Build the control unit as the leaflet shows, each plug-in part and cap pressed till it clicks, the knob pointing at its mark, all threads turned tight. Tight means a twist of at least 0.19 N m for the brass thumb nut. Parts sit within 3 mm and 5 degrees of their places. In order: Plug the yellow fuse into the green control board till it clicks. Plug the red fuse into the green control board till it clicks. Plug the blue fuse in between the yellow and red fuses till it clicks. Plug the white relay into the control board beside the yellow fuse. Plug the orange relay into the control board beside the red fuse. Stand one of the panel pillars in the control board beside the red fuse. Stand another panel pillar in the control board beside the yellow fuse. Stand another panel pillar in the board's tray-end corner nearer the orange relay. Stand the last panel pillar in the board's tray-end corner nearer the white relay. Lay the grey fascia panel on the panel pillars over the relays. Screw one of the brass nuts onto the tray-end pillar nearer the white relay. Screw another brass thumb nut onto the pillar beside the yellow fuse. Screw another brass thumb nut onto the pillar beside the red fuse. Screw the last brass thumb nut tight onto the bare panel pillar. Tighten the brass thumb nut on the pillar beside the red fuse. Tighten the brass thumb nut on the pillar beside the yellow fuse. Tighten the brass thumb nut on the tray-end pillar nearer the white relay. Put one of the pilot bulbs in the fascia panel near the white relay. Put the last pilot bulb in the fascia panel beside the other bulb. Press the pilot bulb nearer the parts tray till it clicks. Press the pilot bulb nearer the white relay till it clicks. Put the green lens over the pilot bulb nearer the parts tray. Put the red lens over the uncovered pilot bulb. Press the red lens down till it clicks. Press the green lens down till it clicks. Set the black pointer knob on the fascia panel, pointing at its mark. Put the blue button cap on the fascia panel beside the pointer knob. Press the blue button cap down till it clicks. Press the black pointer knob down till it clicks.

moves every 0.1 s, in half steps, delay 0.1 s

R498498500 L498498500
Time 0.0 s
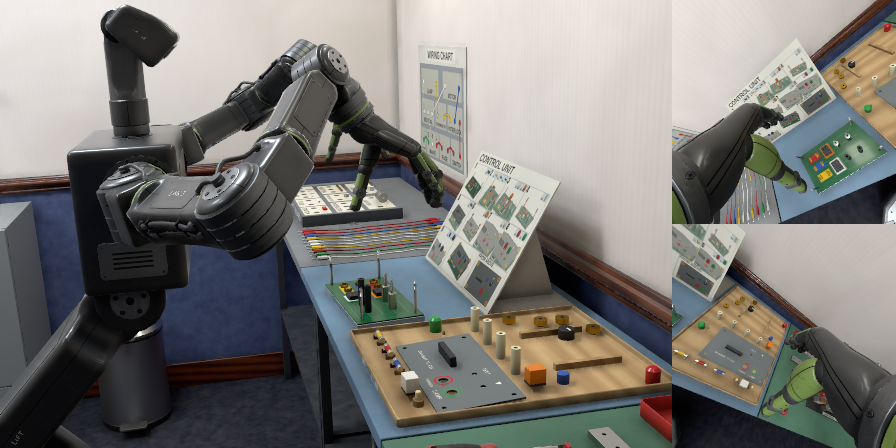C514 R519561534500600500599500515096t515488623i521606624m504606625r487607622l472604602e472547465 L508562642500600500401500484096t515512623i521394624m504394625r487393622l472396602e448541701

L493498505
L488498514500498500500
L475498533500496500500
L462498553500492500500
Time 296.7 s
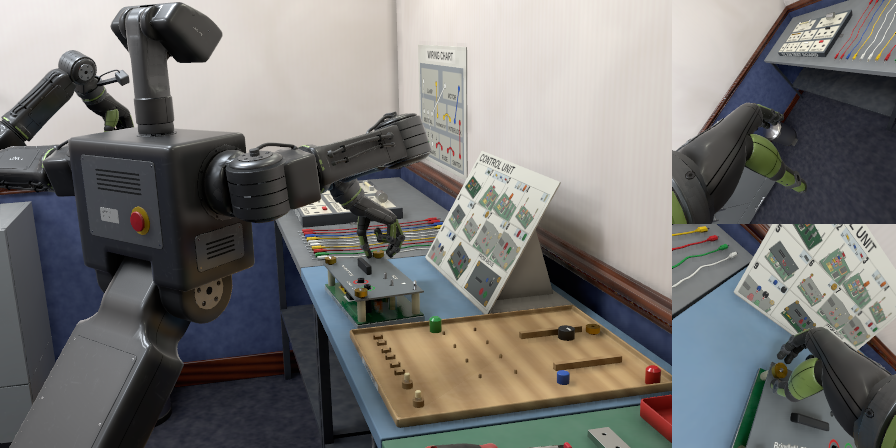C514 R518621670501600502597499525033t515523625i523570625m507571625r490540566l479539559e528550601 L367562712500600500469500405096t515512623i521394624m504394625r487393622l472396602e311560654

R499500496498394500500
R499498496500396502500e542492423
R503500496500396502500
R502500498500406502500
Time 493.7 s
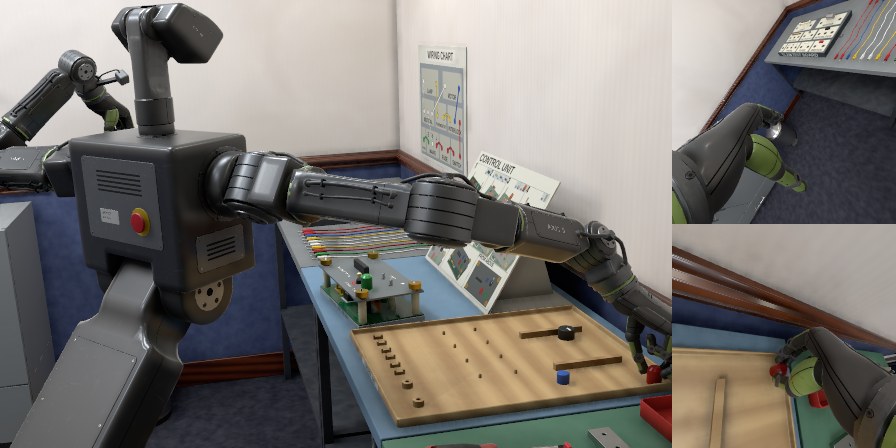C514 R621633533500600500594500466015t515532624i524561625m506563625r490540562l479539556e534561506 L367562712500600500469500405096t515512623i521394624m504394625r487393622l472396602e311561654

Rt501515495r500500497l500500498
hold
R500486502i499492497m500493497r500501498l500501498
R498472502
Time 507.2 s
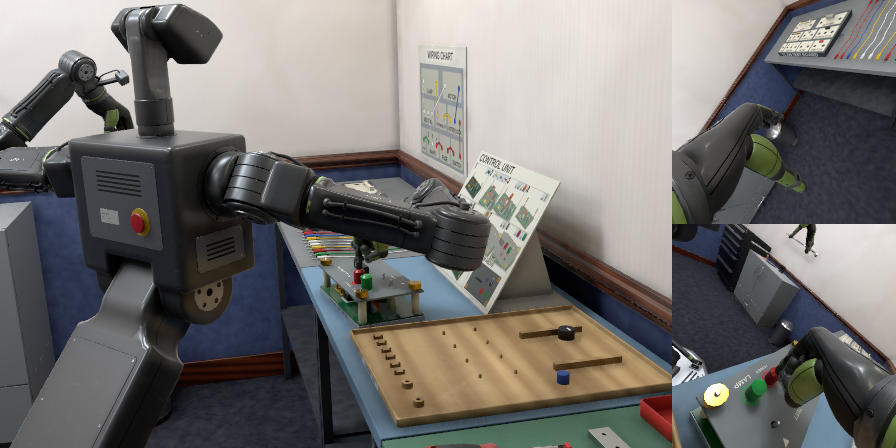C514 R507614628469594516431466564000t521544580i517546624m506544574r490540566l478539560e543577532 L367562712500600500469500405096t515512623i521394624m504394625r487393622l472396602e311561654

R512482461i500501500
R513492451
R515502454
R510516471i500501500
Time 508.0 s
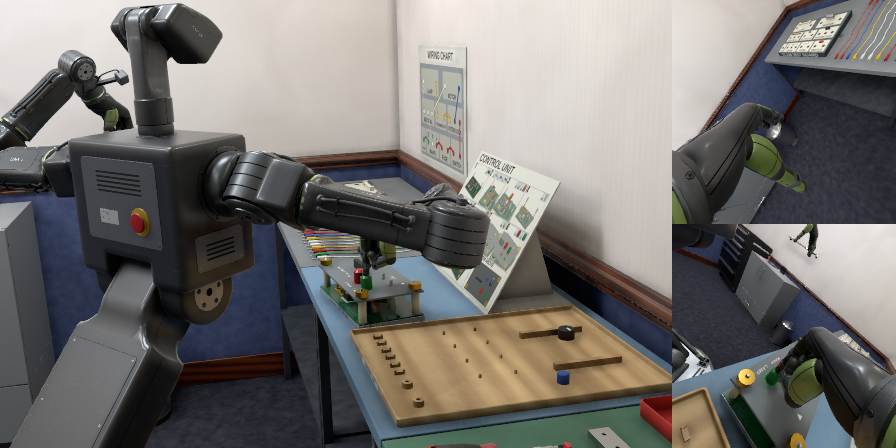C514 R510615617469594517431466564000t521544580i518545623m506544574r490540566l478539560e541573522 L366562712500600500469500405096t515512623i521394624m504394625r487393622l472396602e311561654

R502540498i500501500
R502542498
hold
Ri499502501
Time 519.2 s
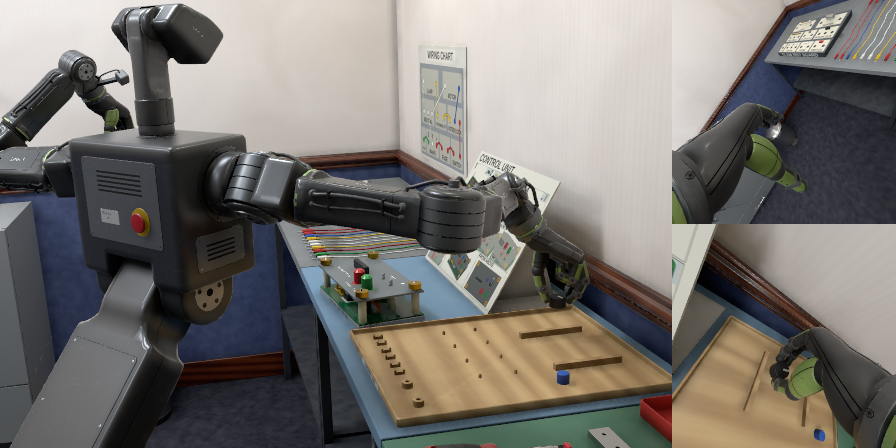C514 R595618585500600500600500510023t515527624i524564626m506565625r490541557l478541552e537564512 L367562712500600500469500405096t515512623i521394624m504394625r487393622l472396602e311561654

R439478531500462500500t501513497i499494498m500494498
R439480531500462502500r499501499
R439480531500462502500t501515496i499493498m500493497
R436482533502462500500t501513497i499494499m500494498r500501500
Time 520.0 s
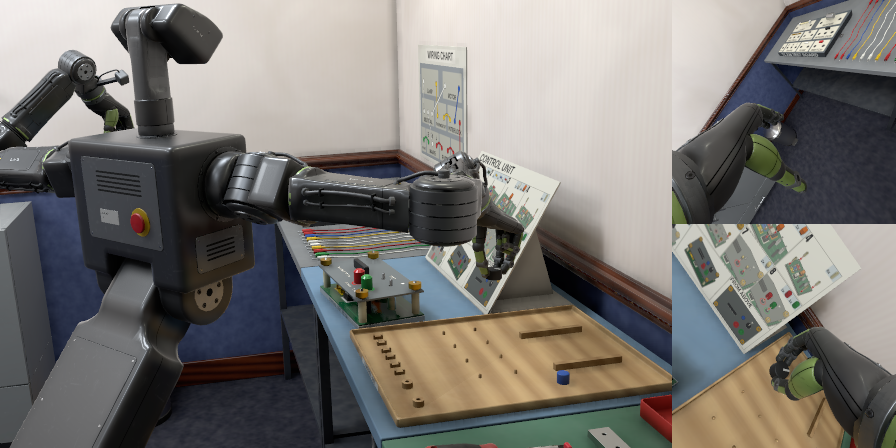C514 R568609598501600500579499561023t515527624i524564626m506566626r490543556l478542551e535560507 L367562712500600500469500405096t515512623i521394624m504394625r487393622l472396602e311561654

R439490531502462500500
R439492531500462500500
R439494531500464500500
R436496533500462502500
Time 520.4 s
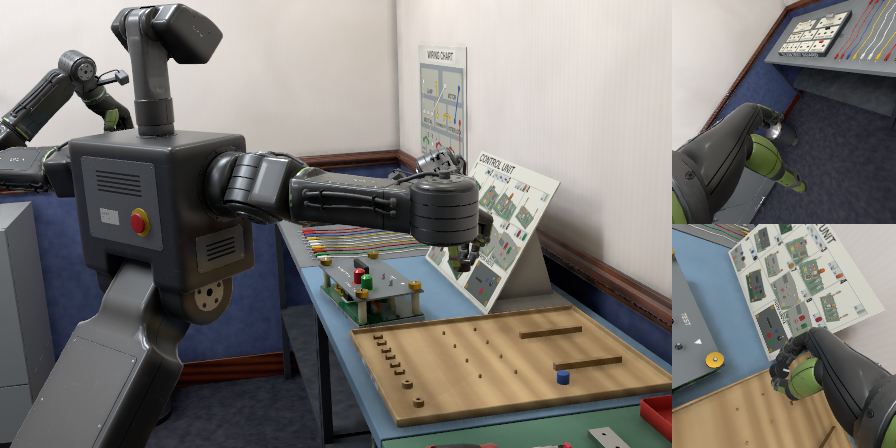C514 R554607605501600501559499581023t515527624i524564625m506566626r490543556l478542551e535561508 L367562712500600500469500405096t515512623i521394624m504394625r487393622l472396602e311561654

R436496533500462502500
R439498531500462500500
R439500531500462500500e514510528
R439500531500462502500
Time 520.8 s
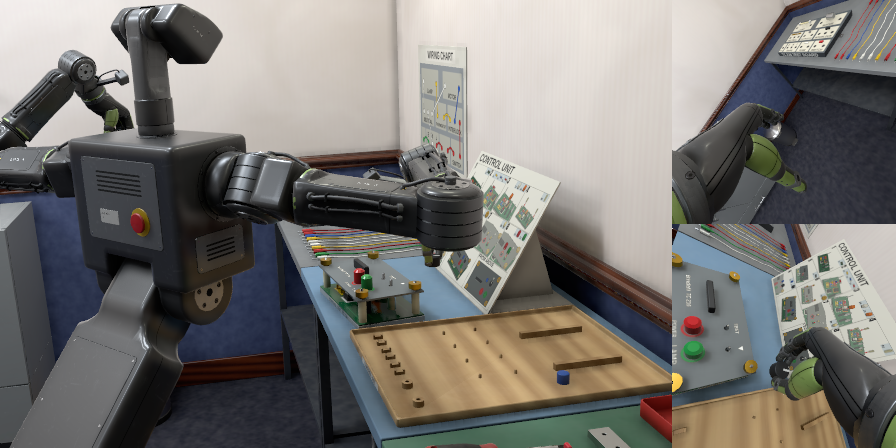C514 R540606612501600501534499594023t515527624i524564625m506566626r490543556l478542551e538564513 L367562712500600500469500405096t515512623i521394624m504394625r487393622l472396602e311561654

R439500531500464500500
R439506531500464500500
R452522525502470500500
R465540517500480502500
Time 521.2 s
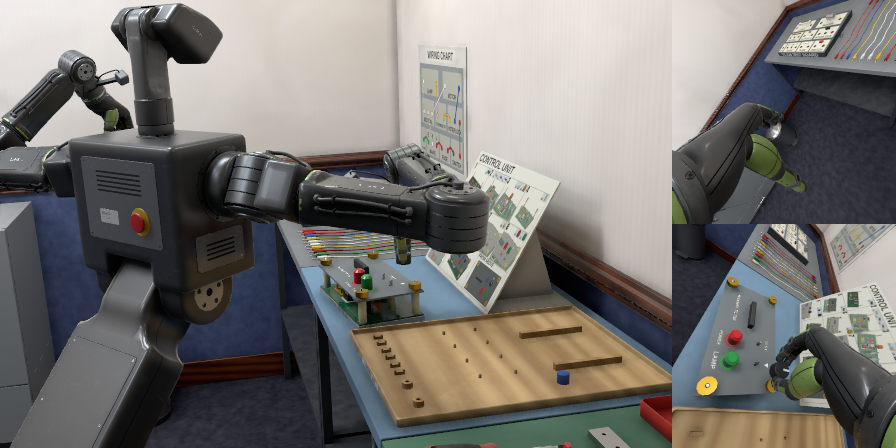C514 R527607619502600501507499600023t515527624i524564625m506566626r490543556l478542551e541567520 L367562712500600500469500405096t515512623i521394624m504394625r487393622l472396602e311561654

R481540507500490502500
R494530501
R500516498
hold
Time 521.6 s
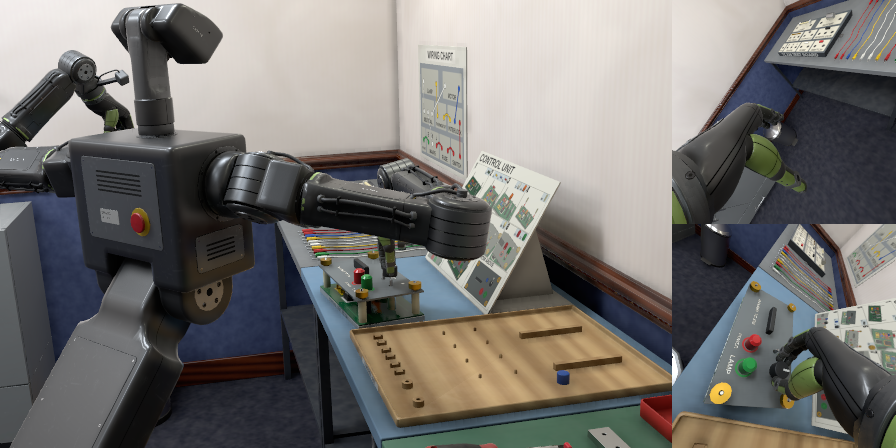C514 R521615621501600501497499600023t515527624i524564625m506566626r490543556l478542551e542571523 L367562712500600500469500405096t515512623i521394624m504394625r487393622l472396602e311561654

hold
hold
R504498503500500498500
R504498503501500496500
R502502502
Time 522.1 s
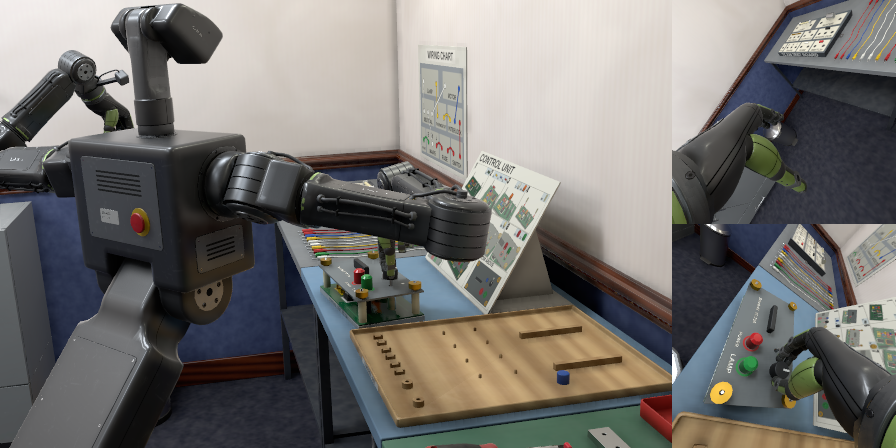C514 R522615621501600501497499600023t515527624i524564625m506566626r490543556l478542551e542571523 L367562712500600500469500405096t515512623i521394624m504394625r487393622l472396602e311561654

R502504500
R502510498
R500514498
R500514500
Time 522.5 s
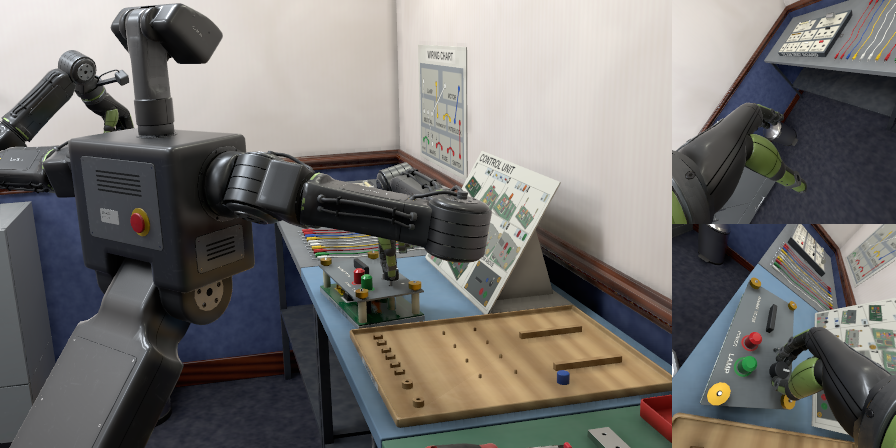C514 R522617622503600501497499600023t515527624i524564625m506566626r490543556l478542551e542571523 L367562712500600500469500405096t515512623i521394624m504394625r487393622l472396602e311561654

R502514500
hold
hold
Rt502515496m500493497
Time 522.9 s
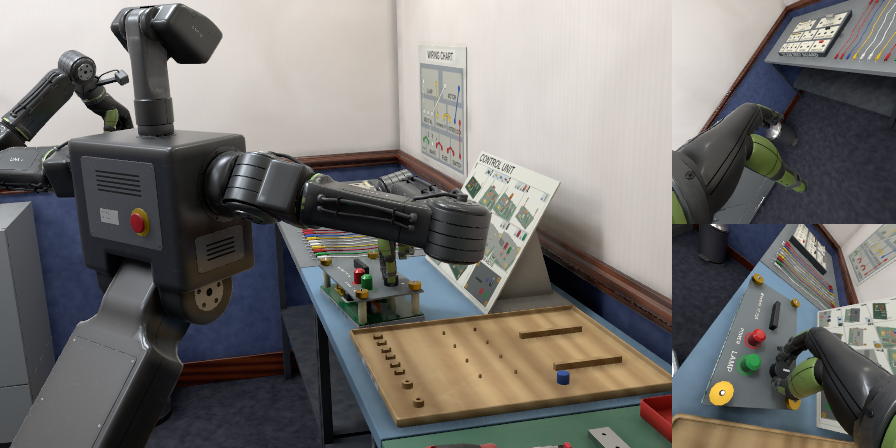C514 R522619622503600501497499600023t515527625i523564625m506565625r490543556l478542551e541572523 L367562712500600500469500405096t515512623i521394624m504394625r487393622l472396602e311561654

Rt502517495i499493498m500492497
Rt502519495i499492498m499491497
R502502500
R502504500t501514497i499494499m500494498
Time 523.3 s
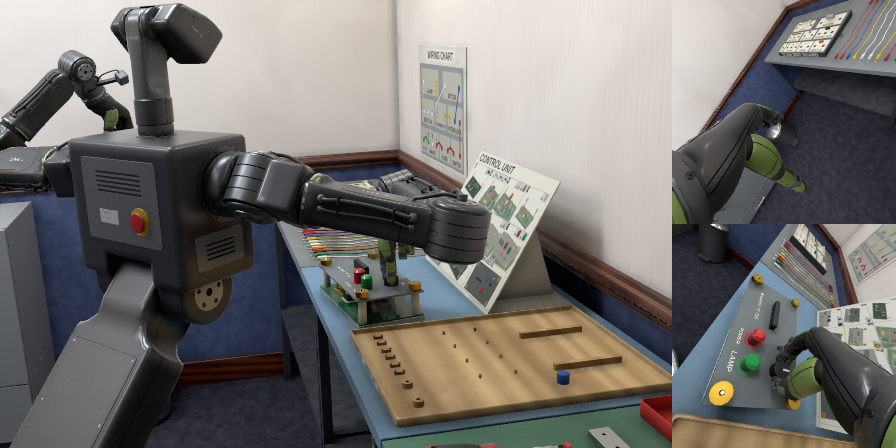C514 R522619622503600501497499600023t516527624i524564625m506565625r490543556l478542551e541572523 L367562712500600500469500405096t515512623i521394624m504394625r487393622l472396602e311561654

Rt500505499i500498499m501498499
Rt500499500i500501500m501501500
Rt500497500i500503500m500503500
Rt500495500i500505500m500505500
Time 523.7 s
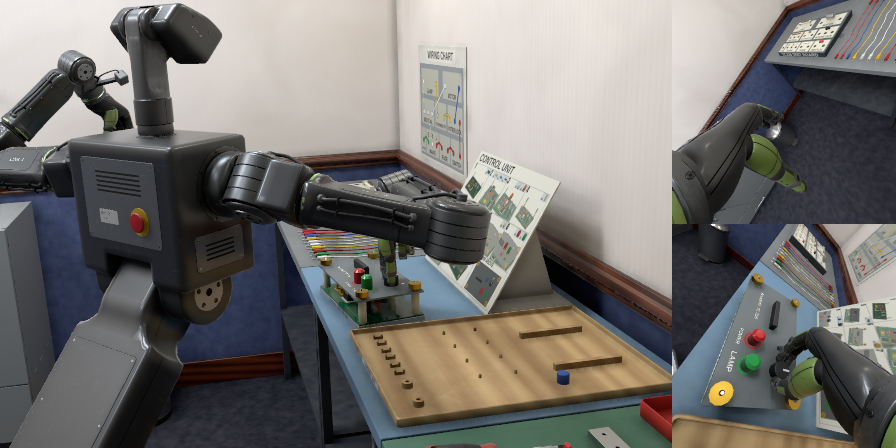C514 R522619622503600501497499600025t516526625i524565625m507566625r490543556l478542551e541572523 L366562712500600500469500405096t515512623i521394624m504394625r487393622l472396602e311561654

Rt499494500i500508500m500508500r500498503l500498504
Rt499496500m500506500r500498506l500499503
Rr500499504l501498506
Ri500501500r500500502l501500503
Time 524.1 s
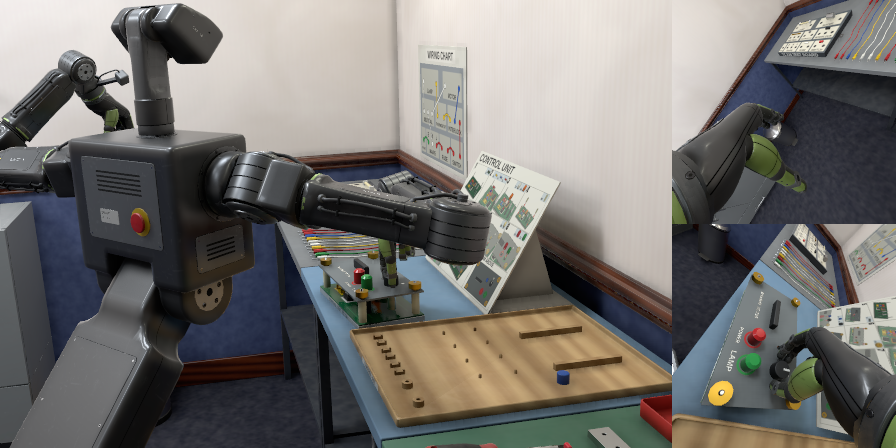C514 R522620622503600501497499600038t515520625i524572625m507573625r490541559l478540553e541572523 L367562712500600500469500405096t515512623i521394624m504394625r487393622l472396602e311561654

Rr500500502l500500503
R500496500t500501500l500500502
R500486500r500500502
R502472498r500500502
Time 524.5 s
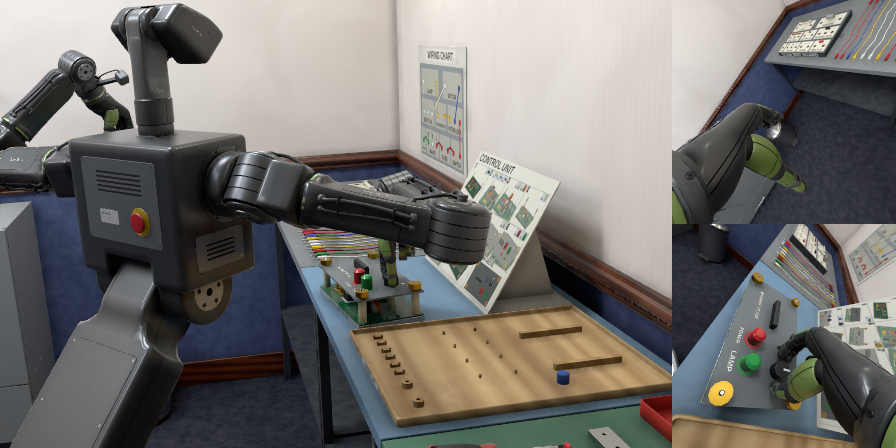C514 R522620622503600501497499600039t515520625i524574625m507574625r490541562l478540557e541572523 L367562712500600500469500405096t515512623i521394624m504394625r487393622l472396602e311561654

R510452487r500500502l501500501
R520442473502504500500t500503500i500496500m500496500r500499503l501499502
R537458445500506500500t500506499i500498500m500498500r500499502l501499501
R554482423500510502500t500503500i500497500m500497500
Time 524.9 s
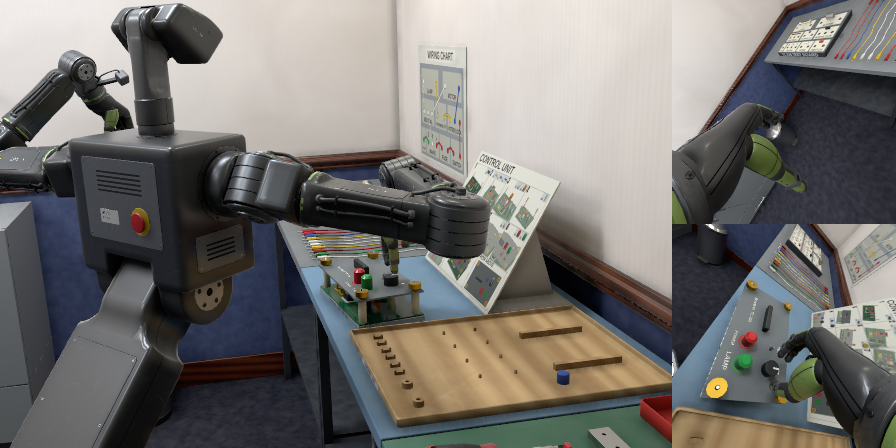C514 R524611619503600502498498600037t515521625i524573625m507573625r490541565l479540559e541568520 L367562712500600500469500405096t515512623i521394624m504394625r487393622l472396602e311561654

R562494412500512502500t500507498i499497499m499497499
R562498410500510502500t500499500i499500500m499500500
R562500410500510502500i500500501m500499500
R564502411500512502500i501501501e441450438
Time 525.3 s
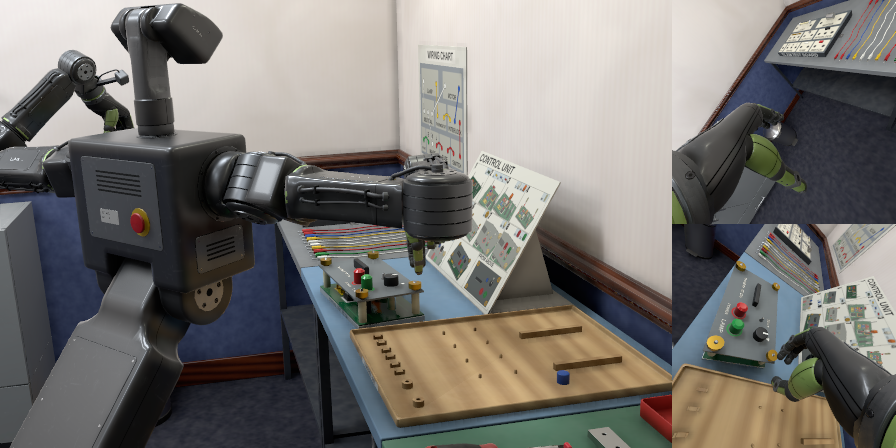C514 R536608601502600501506499600027t515527624i523569625m506570625r490540566l479539559e531556501 L367562712500600500469500405096t515512623i521394624m504394625r487393622l472396602e311561654

R564506413500512502500e445462449
R562508412500510502500e450472458
R562510412498510500500
R562512412498510500500
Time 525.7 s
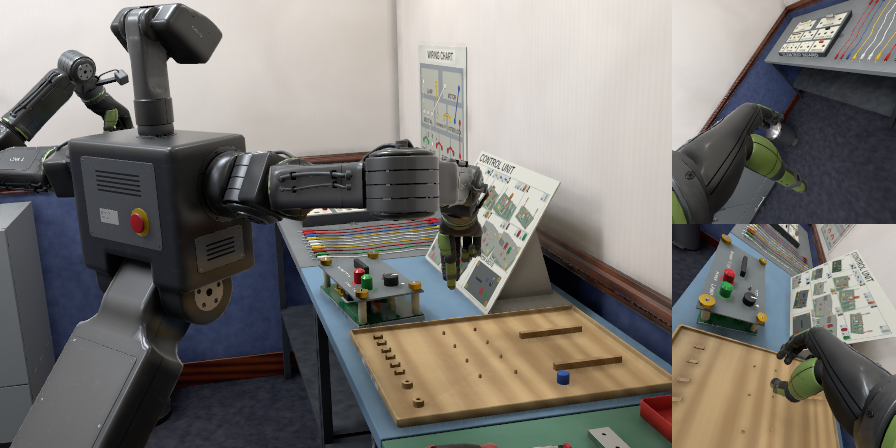C514 R550610582501600501514498599031t515524624i524570626m506569625r490540566l479539559e518546490 L367562712500600500469500405096t515512623i521394624m504394625r487393622l472396602e311561654

R562516414500510502500
R564518415500510502500
R564520415498510500500
R562522414498512500500
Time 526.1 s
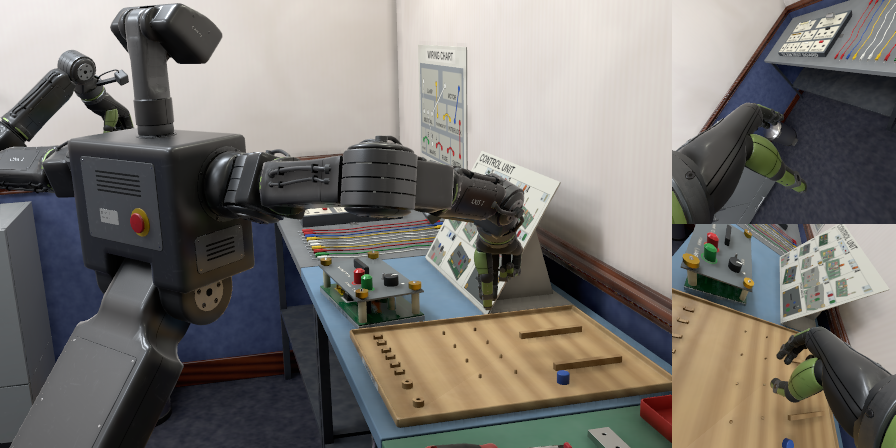C514 R563613563500600501522499597031t515524624i524570626m506569625r490540566l479539559e512545485 L367562712500600500469500405096t515512623i521394624m504394625r487393622l472396602e311561654

R562522414498512502500
R559524418500510502500
R549534433500508500500
R538542449498506500500
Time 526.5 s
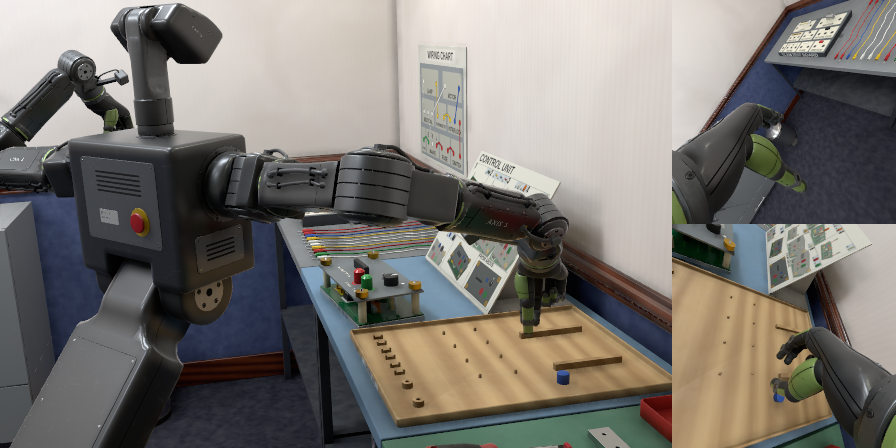C514 R576618544500600501531499595031t515524624i524570626m506569625r490540566l479539559e511547484 L367562712500600500469500405096t515512623i521394624m504394625r487393622l472396602e311561654

R520540473
R507532493
R502518502
hold
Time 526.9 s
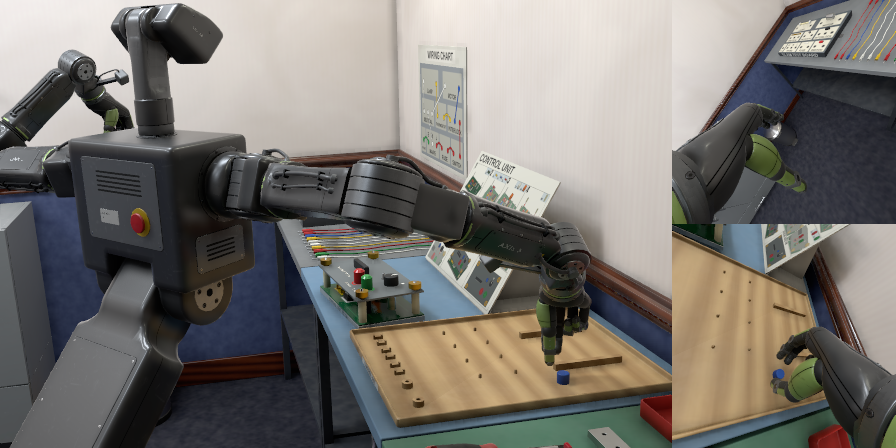C514 R581626536499600500533500594031t515524624i524570626m506569625r490540566l479539559e513550485 L367562711500600500469500405096t515512623i521394624m504394625r487393622l472396602e311561654

hold
hold
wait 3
R499498504
hold
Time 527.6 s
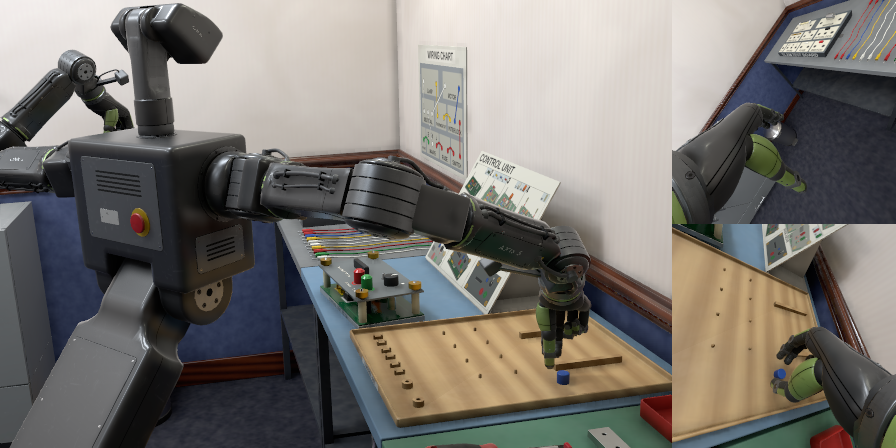C514 R581627537500600500533500594031t515524624i524570626m506569625r490540566l479539559e513550485 L367562712500600500469500405096t515512623i521394624m504394625r487393622l472396602e311561654

hold
hold
R510500501
R518502501500502500500
R524510502
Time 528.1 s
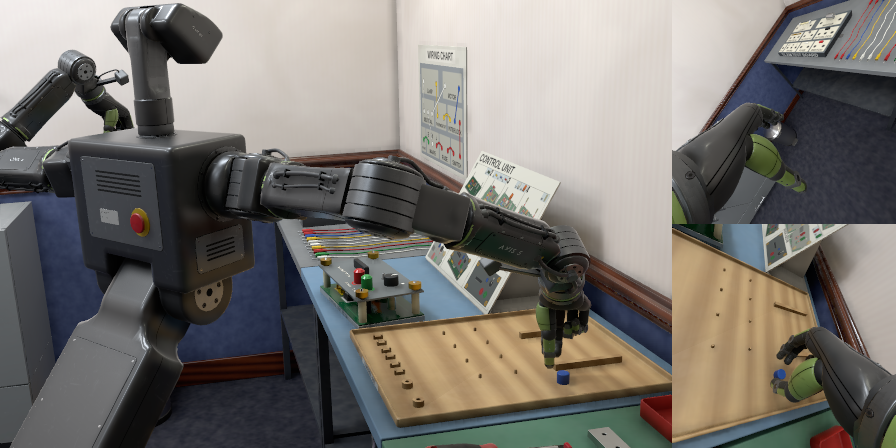C514 R582627537500600500533500594031t515524624i524570626m506569625r490540566l479539559e514551486 L367562712500600500469500405096t515512623i521394624m504394625r487393622l472396602e311561654

R526518502
R518524503
R506524503
R500522502
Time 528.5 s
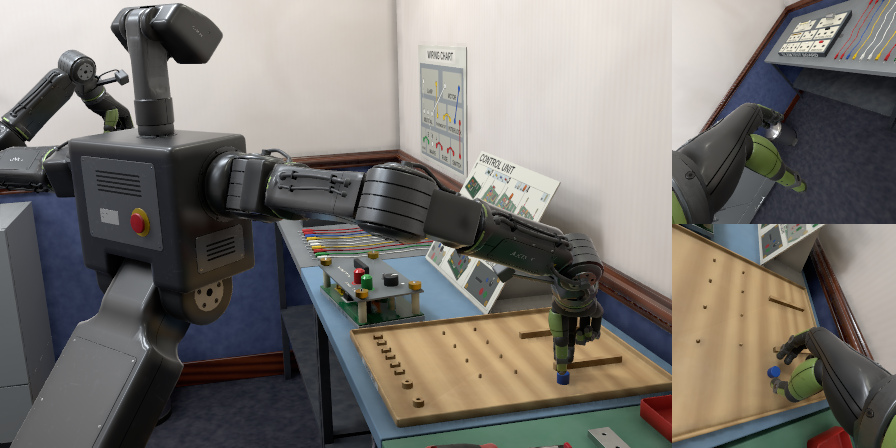C514 R587631537499600500534500594031t515524624i524570626m506569625r490540566l479539559e518553488 L367562712500600500469500405096t515512623i521394624m504394625r487393622l472396602e311561654

R500518502
hold
hold
R500500500
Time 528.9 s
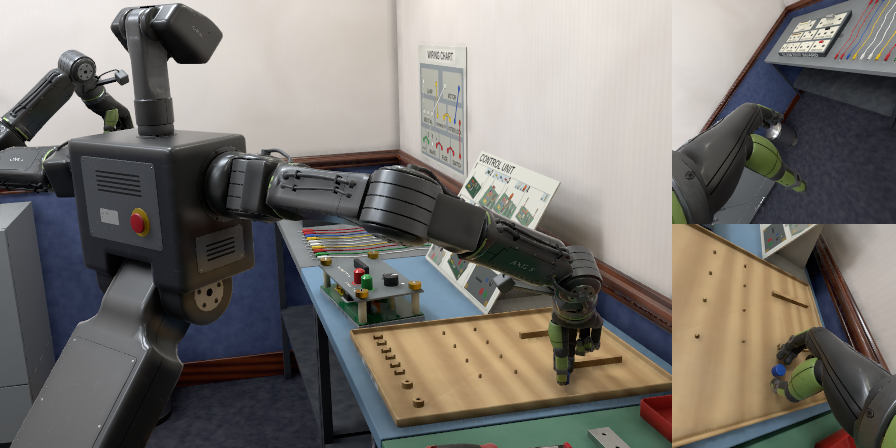C514 R586635537500600500534500594031t515524624i524570626m506569625r490540566l479539559e519554489 L367562712500600500469500405096t515512623i521394624m504394625r487393622l472396602e311561654

Rt500505500i500493499m500495500
hold
Rm500495500
Rt500504500i500496500m500495500
Rt500503500i500496500m500495500
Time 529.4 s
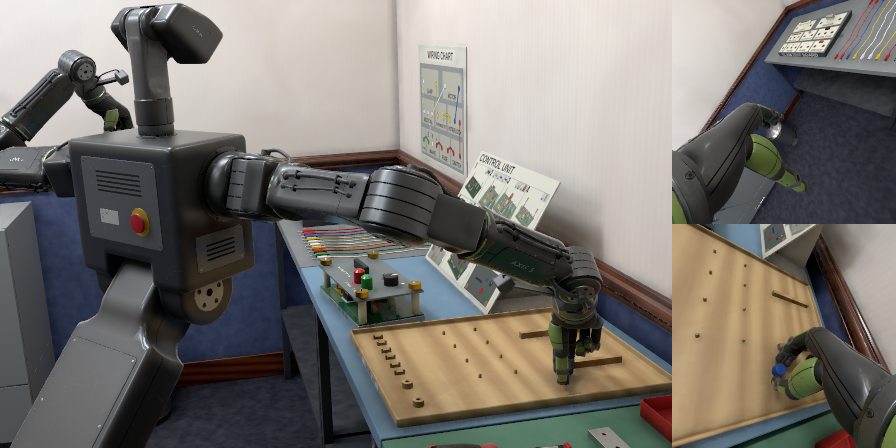C514 R586635537500600500534500594021t515528624i524564625m506565625r490540566l479539559e519554489 L367562712500600500469500405096t515512623i521394624m504394625r487393622l472396602e311561654

Rt500503500m500495500
Rt499504500i499496500m500495500
Rt499499500i499496500m500501500
Rt500501499i499500500m500499499
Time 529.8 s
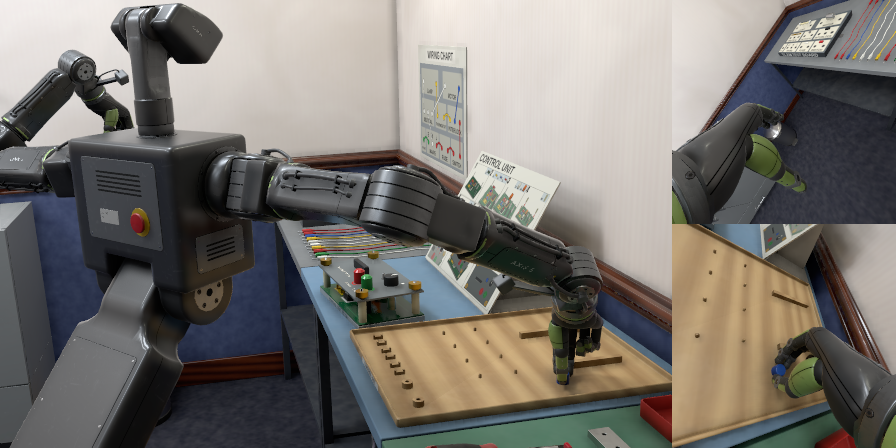C514 R586635537500600500534500594015t515530625i524560625m507560626r490540566l479539559e519554489 L367562712500600500469500405096t515512623i521394624m504394625r487393622l472396602e311561654

Rt501507498i500499499m500496498r500500499
Rt501513497i500498499m499494498r500500497l500500498
Ri499496498l501500497
Rt500510498r500500497
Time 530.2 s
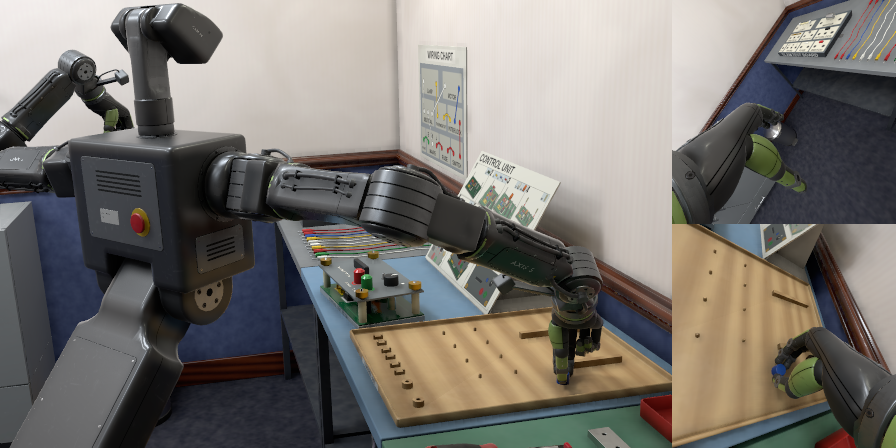C514 R586635537500600500534500594013t516532624i524560625m506560625r490540564l479539558e519554489 L367562712500600500469500405096t515512623i521394624m504394625r487393622l472396602e311561654

Ri499495499m500494498r500500497l501501497
Rr500500497
Rr500500497l500500498
Rt500510497r500501497l500500498
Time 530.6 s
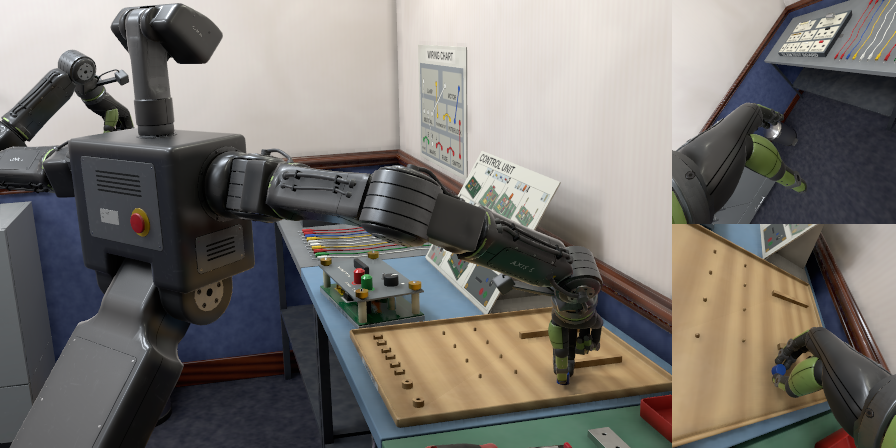C514 R586635537500600500534500594013t515532625i524559625m506560626r490540561l479540555e519554489 L367562712500600500469500405096t515512623i521394624m504394625r487393622l472396602e311561654

R502492502
R502480502r500501498l500501498
R499460504
R497440508r500501498l500501498
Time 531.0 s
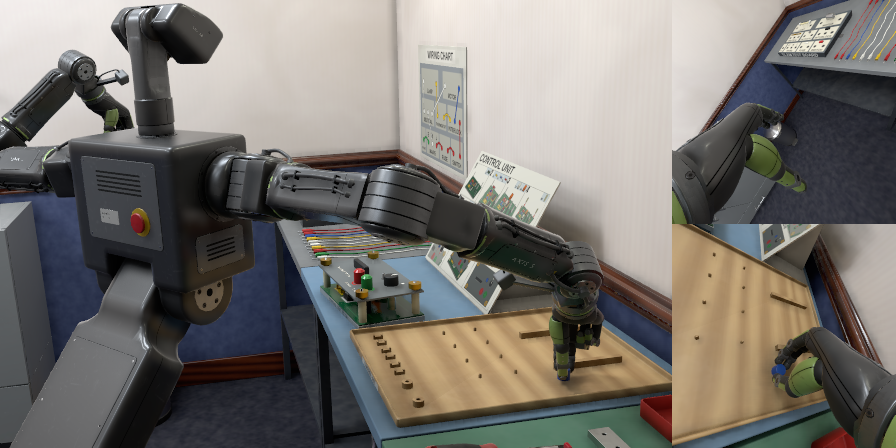C514 R587632537500600500534500594013t515532624i524559625m506560626r490541558l479540553e518553489 L367562712500600500469500405096t515512623i521394624m504394625r487393622l472396602e311561654

R487432520
R474434541500502500500
R458446560r499501499l500501499
R448462577500502500500
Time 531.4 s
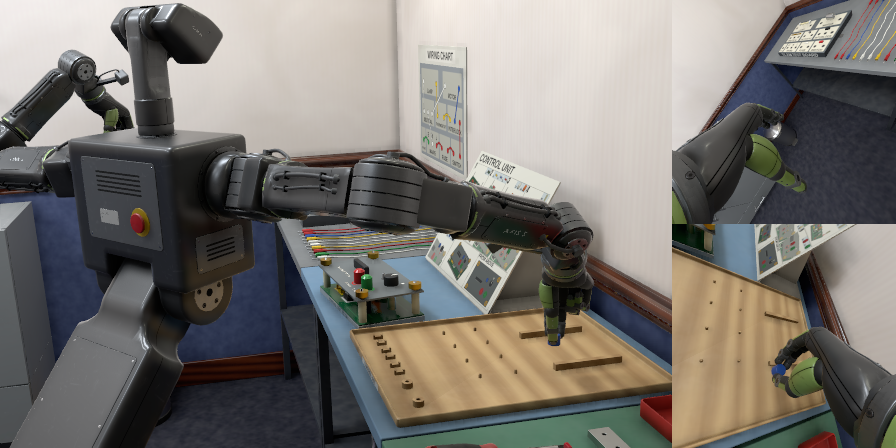C514 R582618543500600500535500594013t515532624i524559625m506560626r490542556l478541551e514550486 L367562711500600500469500405096t515512623i521394624m504394625r487393622l472396602e311561654

R442472586500504500500
R440476588
R440478586502504500500
R440480588502504500500m500494497r500501500
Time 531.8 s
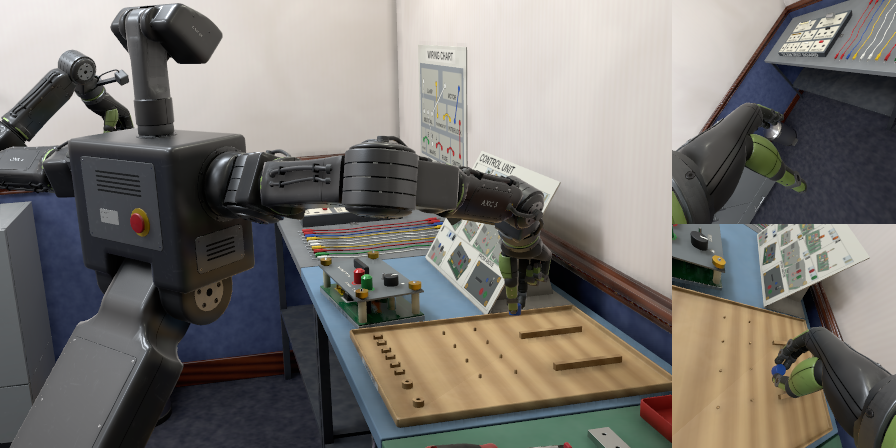C514 R570612561500600500536500593013t515532624i524559625m506560626r490542556l478542551e512544486 L367562712500600500469500405096t515512623i521394624m504394625r487393622l472396602e311561654

R440482588502504502500
R442484588502504502500e529510521
R442486588502504500500e535524523
R442488590502504500500
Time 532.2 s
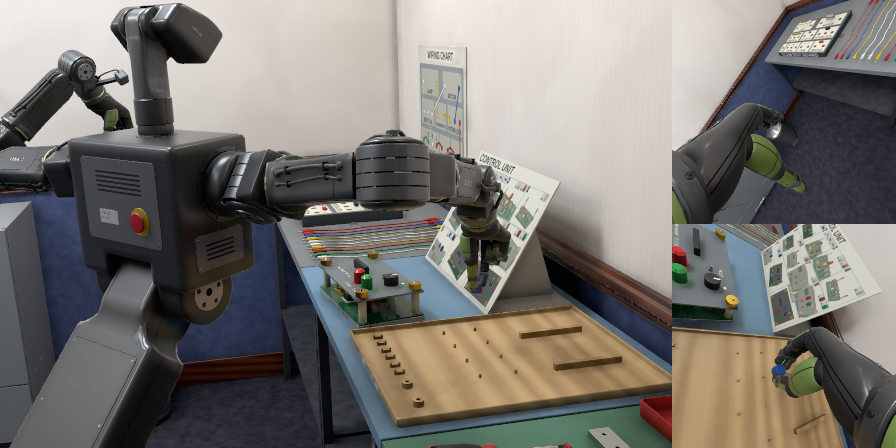C514 R556608580500600501539499592013t515532624i524559625m506559625r490543556l478542551e517543489 L367562712500600500469500405096t515512623i521394624m504394625r487393622l472396602e311561654

R440490588500504500500
R440492590500504500500t500512497i499495498
R440494590502504500500t500513496i499494498m500493497
R440496590502504500500
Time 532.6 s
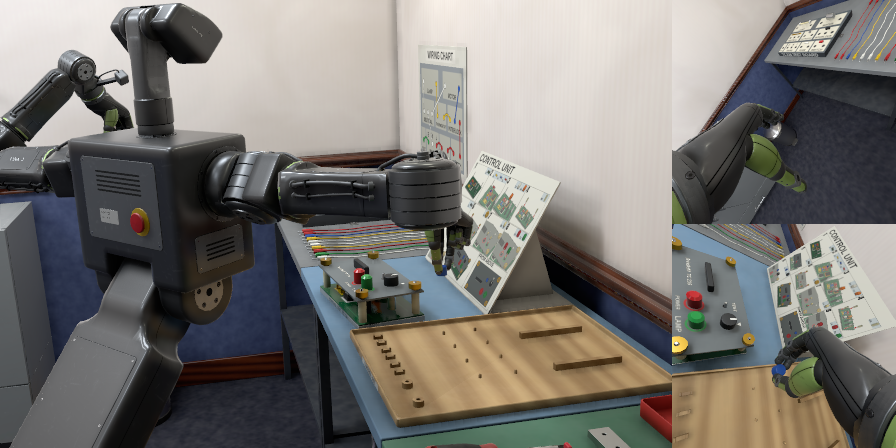C514 R543606599500600502541499591013t515532624i524559625m506559625r490543556l478542551e528552498 L367562712500600500469500405096t515512623i521394624m504394625r487393622l472396602e311561654

R440498590502504500500
R440498588500504500500
R440500588500504500500
R440502586502504500500
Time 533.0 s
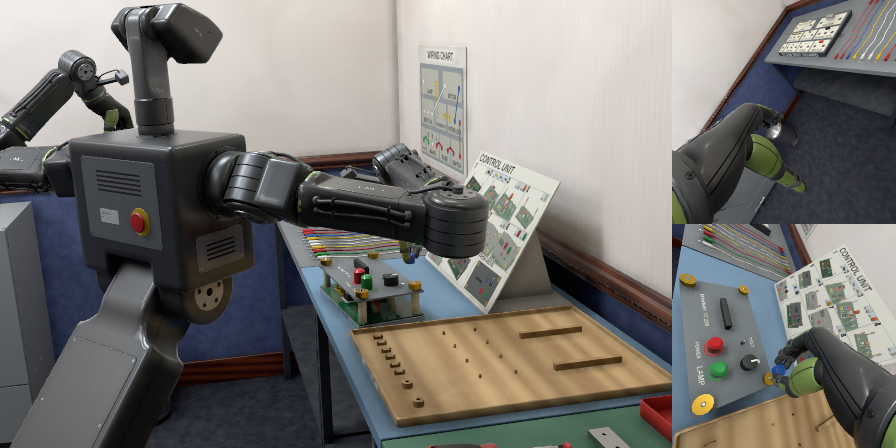C514 R530606618499600502543498590012t515532624i524559625m507559625r490543556l478542551e540568518 L367562712500600500469500405096t515512623i521394624m504394625r487393622l472396602e311561654

R448514573e514544609
R462532551e503534571
R480542527e497526536
R493538509500502500500
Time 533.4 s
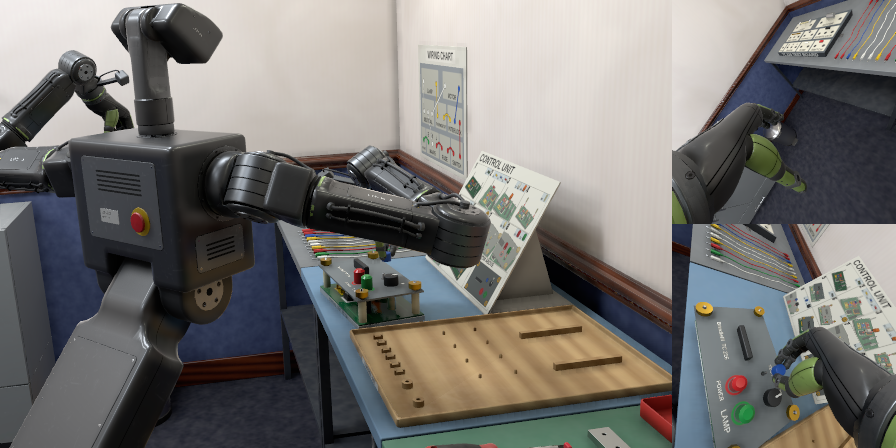C514 R520611632499600503545498589012t515532624i524559625m507559625r490543556l478542551e544578541 L367562712500600500469500405096t515512623i521394624m504394625r487393622l472396602e311561654

R500524498
hold
R500502498
hold
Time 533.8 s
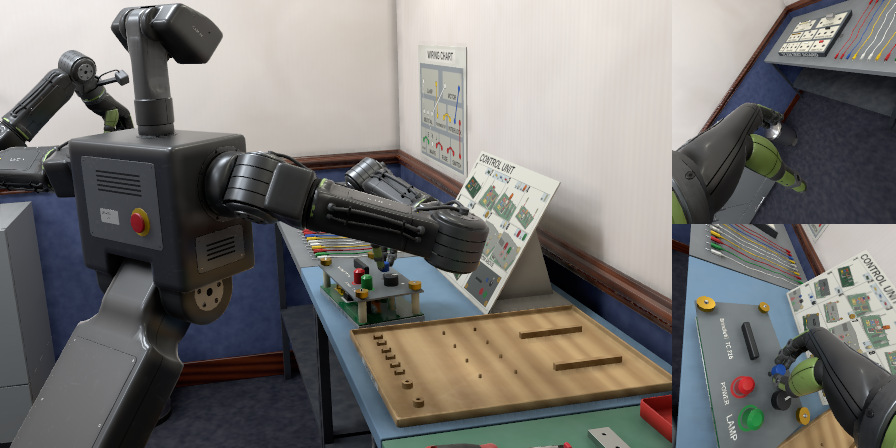C514 R519615633499600503545498589012t515532624i524559625m507559625r490543556l478542551e543581542 L367562712500600500469500405096t515512623i521394624m504394625r487393622l472396602e311561654

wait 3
R501498496
hold
R503500496
hold
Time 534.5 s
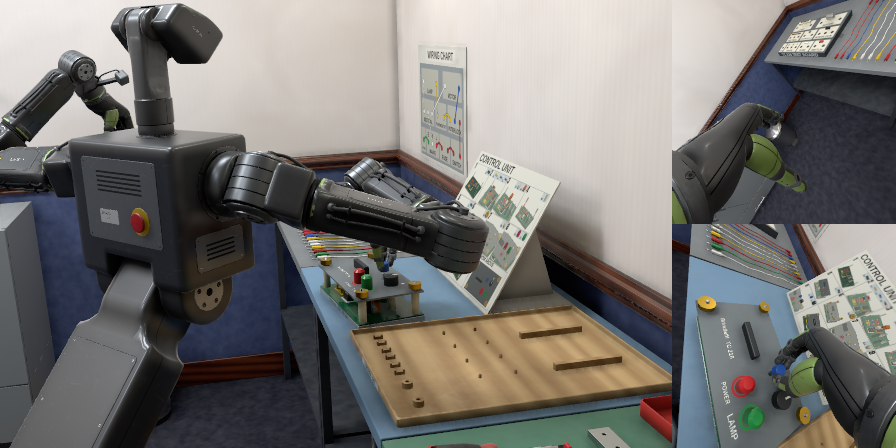C514 R519615633499600503545498589012t515532624i524559625m507559625r490543556l478542551e543581542 L367562712500600500469500405096t515512623i521394624m504394625r487393622l472396602e311561654

hold
R500498500500500498500
R498498500
R498502500
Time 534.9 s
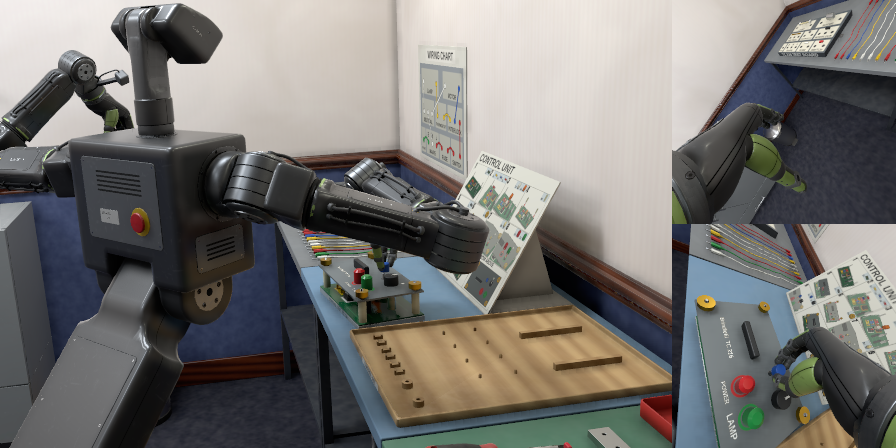C514 R519615633500600503545497589012t515532624i524559625m507559625r490543556l478542551e543581541 L367562712500600500469500405096t515512623i521394624m504394625r487393622l472396602e311561654

R500506500
R500512498
R500514498
R502516498
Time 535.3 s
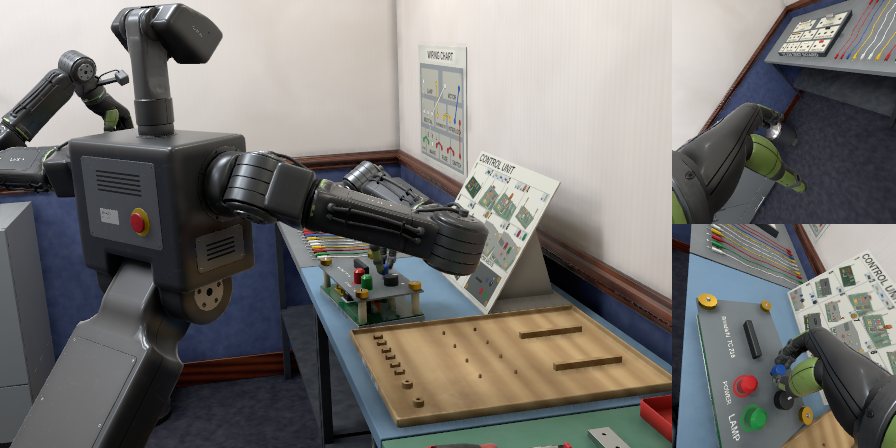C514 R519617633500600503545497589012t515532624i524559625m507559625r490543556l478542551e543582542 L367562712500600500469500405096t515512623i521394624m504394625r487393622l472396602e311561654

R502514498
R502508498
hold
hold
R502502498500500500500t500507498i499497499m499496499
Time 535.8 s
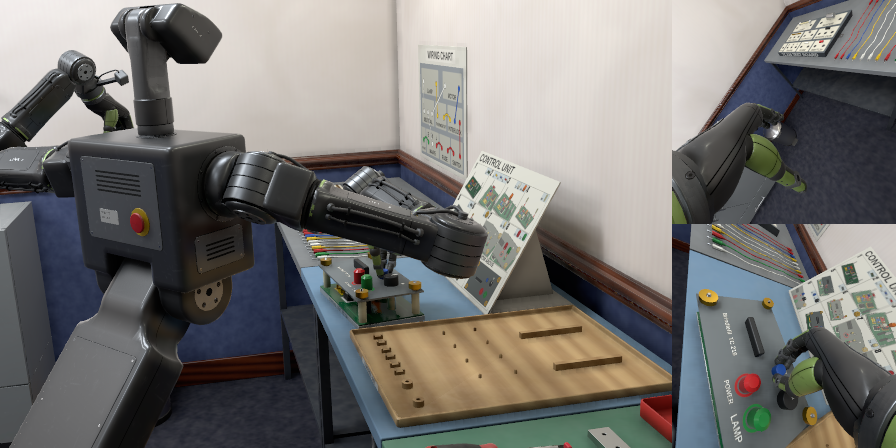C514 R519619633500600503545497589013t515532624i524559625m507559625r490543556l478542551e543583541 L366562712500600500469500405096t515512623i521394624m504394625r487393622l472396602e311561654

Rt500501500i500499500m500499500
Rt500498500i500502500m500502500
Rt500496500i500504500m501504500
Rt500493500i500509500m500509500r500499502l500499501
Ri500509500m500508500r500497503l501498505
Rt500497500i500505500r500498506l500499504
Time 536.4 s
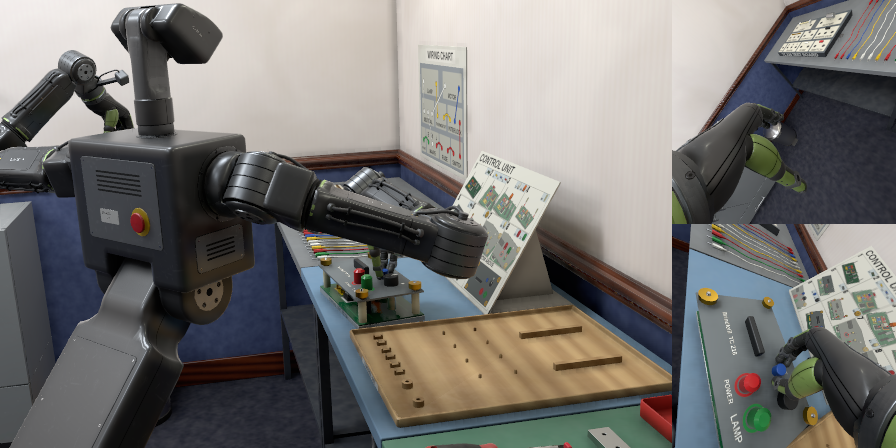C514 R519620633500600503545497589025t515526625i524565625m507566625r490542557l478541551e543583541 L367562712500600500469500405096t515512623i521394624m504394625r487393622l472396602e311561654

Rt500501500m500501500r500499504l501498504
R500492500t500501500l501499504
R500480500r500500502l501499504
R502468498504494501500r500500502
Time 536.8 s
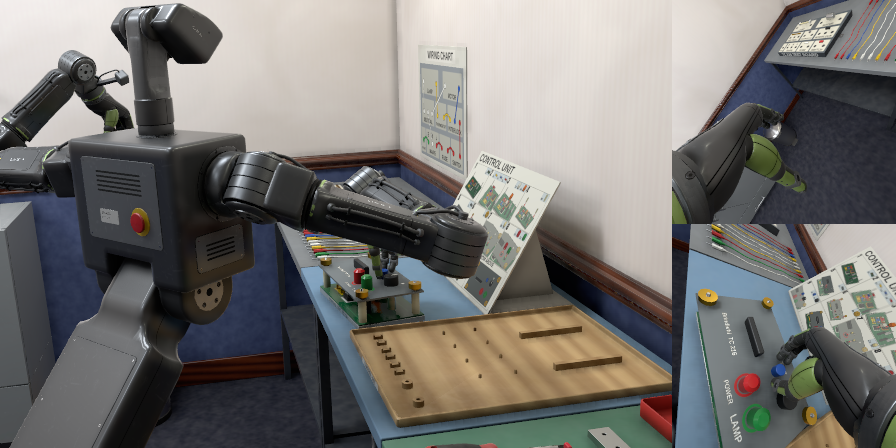C514 R519619633500600503545497589028t515525625i524568625m507569625r490541562l479539557e543583541 L367562712500600500469500405096t515512623i521394624m504394625r487393622l472396602e311561654

R503462496510484501500r500500502
R503468494516476504500r500500502l500500501
R503478494519472505500r500500502
R503488494522470503500r500500502
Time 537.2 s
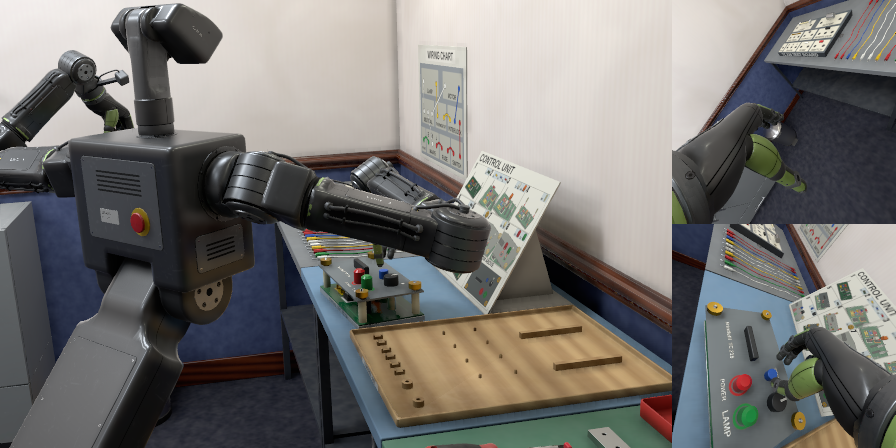C514 R519612632498599511534490594028t515525625i524568625m507568625r490540564l479539559e543579536 L367562712500600500469500405096t515512623i521394624m504394625r487393622l472396602e311561654

R503492494522468503500
R503496494522468503500
R503496496522468501500
R503496496520472499500
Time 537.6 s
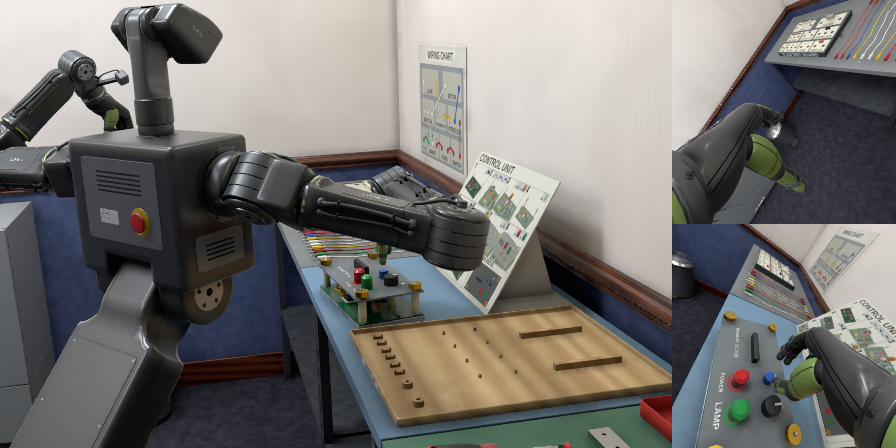C514 R519610632493596526511475596028t515525625i524568625m507568625r490540566l479539559e541574524 L367562712500600500469500405096t515512623i521394624m504394625r487393622l472396602e311561654

R503498496518476499500
R502498498512484500500
R502500498
hold
